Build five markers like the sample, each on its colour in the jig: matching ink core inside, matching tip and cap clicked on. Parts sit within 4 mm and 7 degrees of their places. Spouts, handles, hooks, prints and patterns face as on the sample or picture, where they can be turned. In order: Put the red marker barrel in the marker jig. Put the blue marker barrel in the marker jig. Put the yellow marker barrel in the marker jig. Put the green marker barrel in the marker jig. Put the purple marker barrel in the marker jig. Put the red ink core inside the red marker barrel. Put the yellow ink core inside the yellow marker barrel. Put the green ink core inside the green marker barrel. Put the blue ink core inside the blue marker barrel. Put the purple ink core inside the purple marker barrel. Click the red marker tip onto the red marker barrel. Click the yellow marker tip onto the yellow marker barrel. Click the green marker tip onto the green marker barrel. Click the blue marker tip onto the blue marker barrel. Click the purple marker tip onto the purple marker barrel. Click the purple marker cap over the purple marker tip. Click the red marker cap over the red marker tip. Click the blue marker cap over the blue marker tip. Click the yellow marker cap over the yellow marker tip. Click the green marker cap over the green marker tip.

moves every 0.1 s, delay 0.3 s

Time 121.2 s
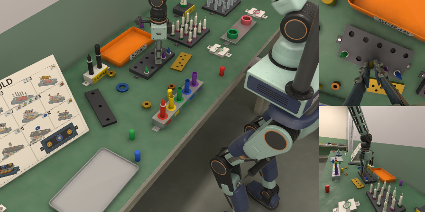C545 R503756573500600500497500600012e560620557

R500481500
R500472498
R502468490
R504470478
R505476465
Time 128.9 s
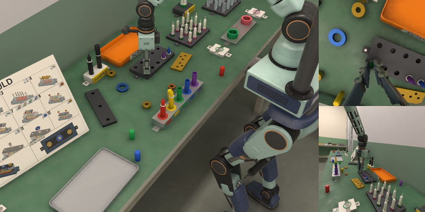C545 R492756557500600500497500600013e553623549

R500497500
R500491500
R501482500
R501473499
R504467494
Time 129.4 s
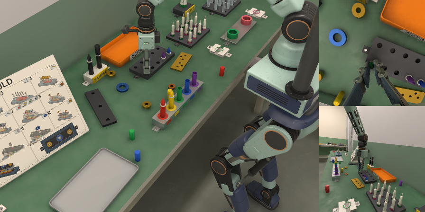C545 R492755557500600500497500600012e553623549

R509467486
R516472476
R523478467500499499500
R527484461
R529488458
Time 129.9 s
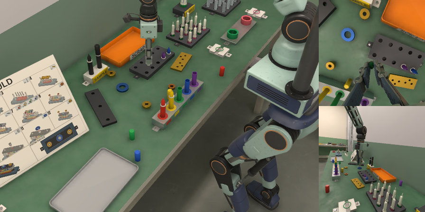C545 R495739553499600500498500600012e561614546

R530490456
R529491457
R528493459
R527494461
R523498467
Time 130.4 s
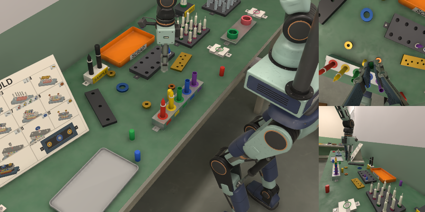C545 R510732531500600500497500600012e573602535

R516505477
R508508488
R502507495
R501504499
hold
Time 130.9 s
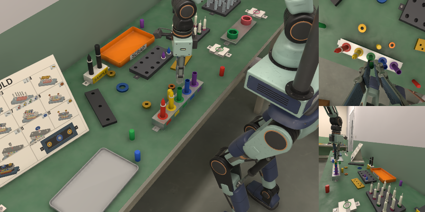C545 R522731514500600500497500600012e581597526

hold
hold
R499504500
R499509500
R499512500
R500512501
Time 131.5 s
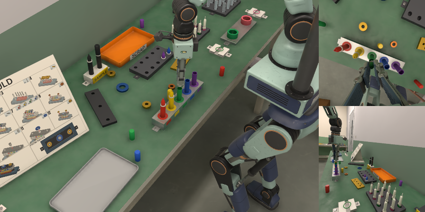C545 R522733513500600500497500600012e580598526

R501513500
R501515500
R500512500
hold
R501506500
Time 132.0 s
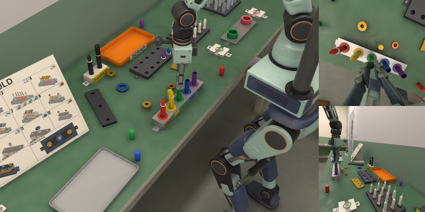C545 R522738514500600500497500600012e576600527

R502499500
R502495500
R500493499
R500495499
R500498500
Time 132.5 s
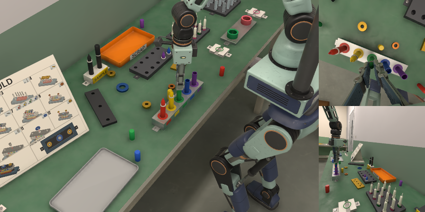C545 R522738514500600500497500600012e576600527

hold
hold
R500503500
R500505500500500500514
R500504500
hold
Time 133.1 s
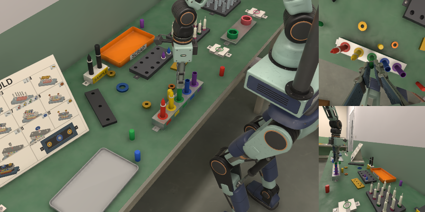C545 R522736513500600500497500600012e577599526

hold
R500499500
R500494500
R500486500
R500477501
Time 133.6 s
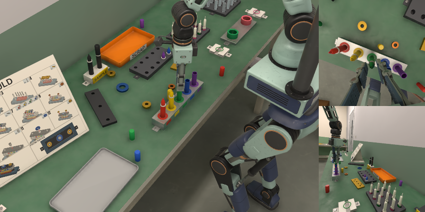C545 R522738514500600500497500600027e576600526

R499472505
R498477516
R497485527
R496497540500500500500
R496506549
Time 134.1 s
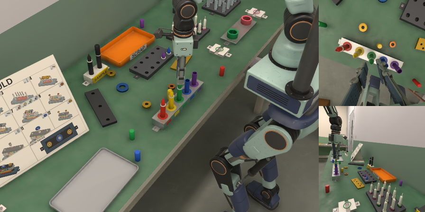C545 R522729514500600500497500600027e583596526

R496512554
R495513554
R495513553
R495513553
R495513554
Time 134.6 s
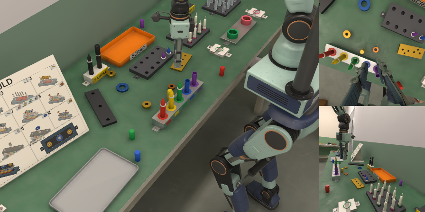C545 R520728536500600499497501600027e583597534

R495513554501500501500
R496513553
R496514552
R496517548
R496520540
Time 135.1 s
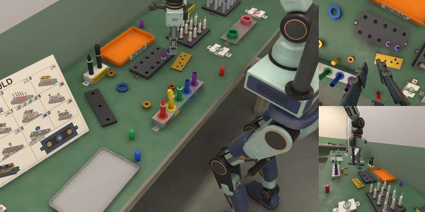C545 R517735566500600499497501600027e577603547

R497524526
R499527512
R500527503
R500524500
R500516499
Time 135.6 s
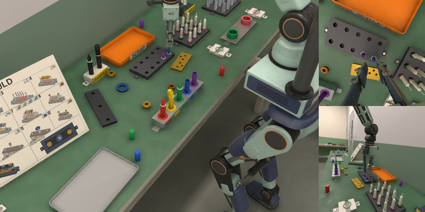C545 R515745588500600499496501600027e571613561

R499508499
R500503499
hold
hold
hold
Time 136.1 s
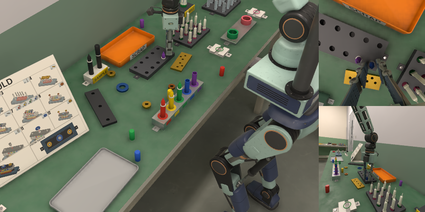C545 R515755589500600500497500600027e566619564

R500500500500500500480
hold
hold
hold
hold
hold
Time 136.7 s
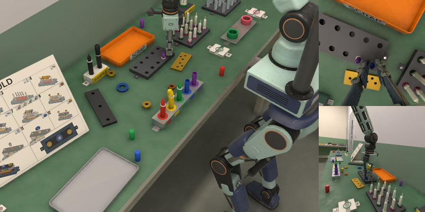C545 R515756589500600500497500600017e566619564

hold
hold
R500496500
R500490500
R500482499
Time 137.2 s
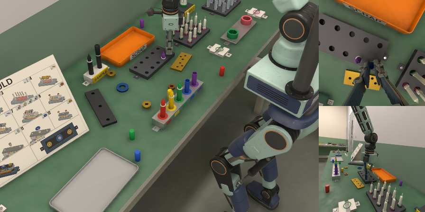C545 R515756589500600500497500600012e566619564

R500473499
R502469493
R504470483
R507476470
R509482458
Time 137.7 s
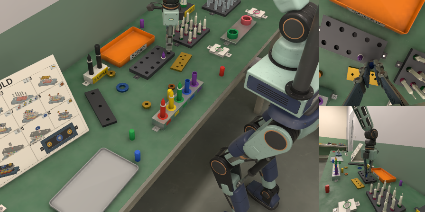C545 R515748589499600500497500600012e569615562

R511487451
R511489448
R511491448
R511491449
R512491448
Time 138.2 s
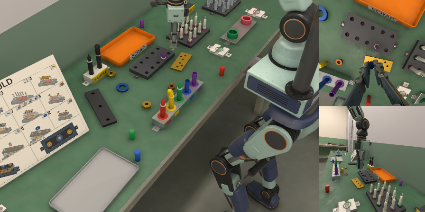C545 R519736571499600501497499600012e577604549

R511491449
R511492450
R511494451
R509499459
R506506472
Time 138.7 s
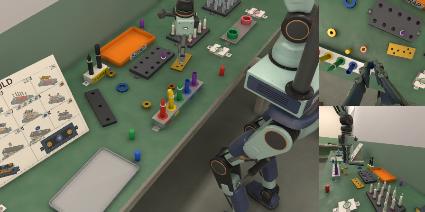C545 R525731546499600501497499600012e585596535

R503509484
R501508493
R500504499
hold
hold
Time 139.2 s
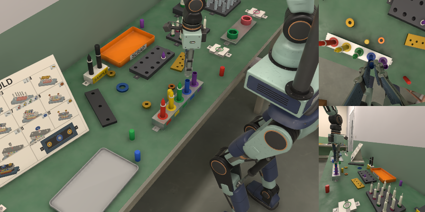C545 R530732524499600501497499600012e587595529

R500500500
hold
R500503500
R500507500
R500510500
R500511500
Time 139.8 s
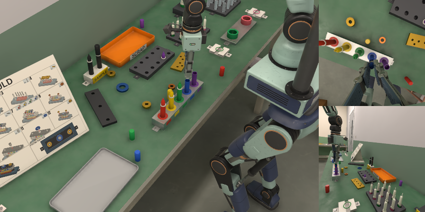C545 R530733524499600500497500600012e586595529

R500513500
R500514500
R501513500
R501512500
R501509500500501499500
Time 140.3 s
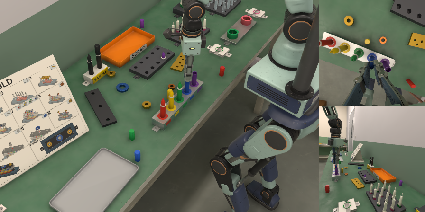C545 R530737524500600500497500600012e582597530

R501503500
R502498500
R502494500
R501493500
hold
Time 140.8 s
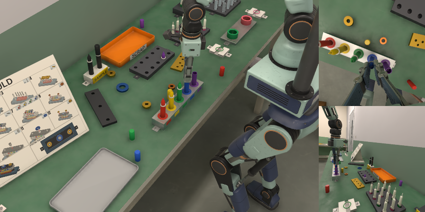C545 R529738524499600500497500600012e581597529

hold
hold
R500502500
R500504500500500500514
R500504500
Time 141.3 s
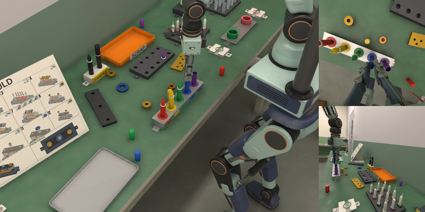C545 R530736524500600500497500600012e583597529

hold
hold
R500499500
R500494500
R500486500
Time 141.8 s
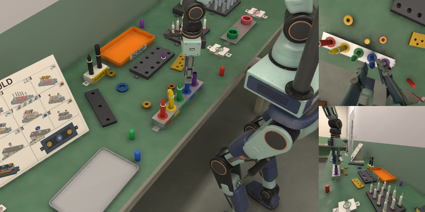C545 R530738524500600500497500600027e582597529

R500477501
R499472504
R496477512
R492485522
R487497535
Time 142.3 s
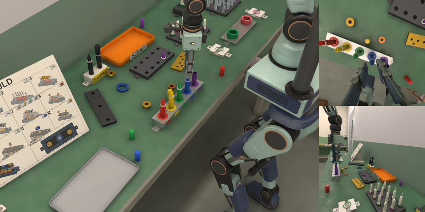C545 R530730524499600500497500600027e587595529

R484507545
R482512549
R482513550
R482514550
R482515550
